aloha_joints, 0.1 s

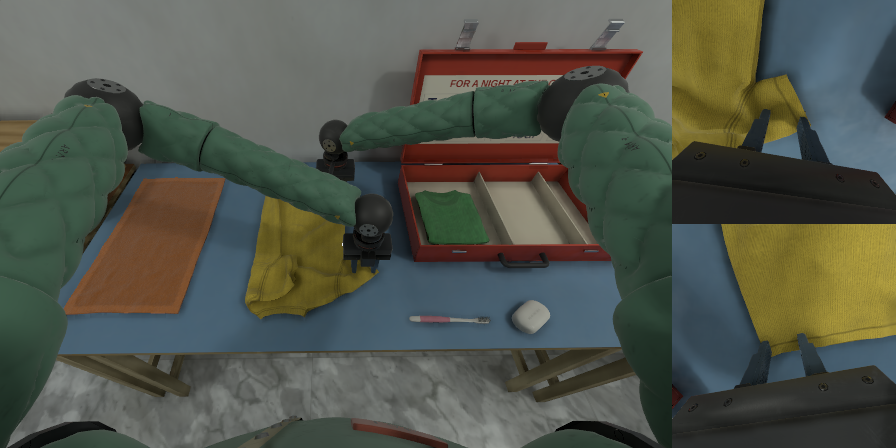R joints 87 21 -113 87 -92 66 -114, 815 1 22, 0 0 -100, -1 100 0, 38. L joints 85 19 -114 117 -107 70 102, 540 -73 22, 0 0 -100, 0 -100 0, 39. Torso joints 709. Base. Head 0 50. Camera 143 -1 683, 64 0 -77, 0 -100 0
[1.487, 0.335, -1.991, 2.043, -1.870, 1.219, 1.781, 0.35, 1.523, 0.365, -1.964, 1.512, -1.608, 1.153, -1.982, 0.34, 0.709, 0.000, 0.000, 0.000, -0.001, 0.871]

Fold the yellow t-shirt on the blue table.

[1.480, 0.336, -1.995, 2.040, -1.877, 1.216, 1.781, 0.34, 1.518, 0.365, -1.966, 1.507, -1.612, 1.149, -1.984, 0.34, 0.709, 0.000, 0.000, 0.000, -0.001, 0.871]
